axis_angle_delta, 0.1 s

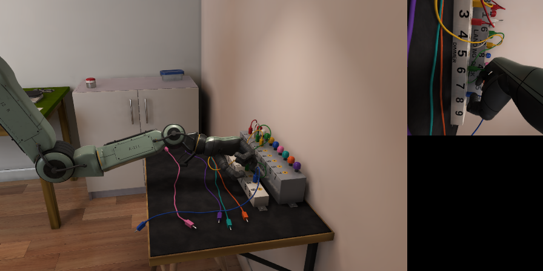R 797 -91 59, 48 -72 -50, 87 43 22, 11, tips 22 36 129, 23 80 130, 8 52 89, -14 49 80. Base. Camera 443 -872 529, 24 90 -38, 97 -25 0

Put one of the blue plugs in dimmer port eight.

position: -2.8 0.8 1.8; rotation: 0.35 -0.35 -0.87 2.9; gripper: 1.0; thumb: 0.0 0.0 0.0; index: 0.0 -0.3 0.0; middle: 0.0 0.0 0.0; ring: 0.0 0.0 0.0
base: 0.0 0.0 0.0
